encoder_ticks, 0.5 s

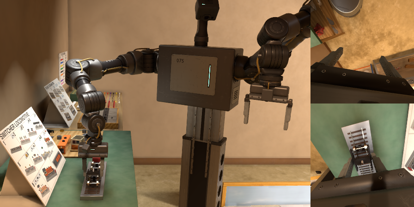R joints 84 29 -107 90 -70 -5 -62, 534 -239 67, 0 0 -100, 54 -84 0, 53. L joints -31 139 31 121 -58 28 156, 440 367 349, 0 0 -100, 0 100 0, 110. Torso joints 814. Base. Camera 1477 489 605, -88 -44 -21, -45 89 4
3006,2381,827,3070,1252,1993,1337,53,1692,3631,2400,3423,1389,2370,3820,110,814,0,0,2048

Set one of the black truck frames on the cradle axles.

2983,2373,819,3045,1273,1983,1313,42,1692,3631,2400,3423,1388,2370,3820,110,814,0,0,2048
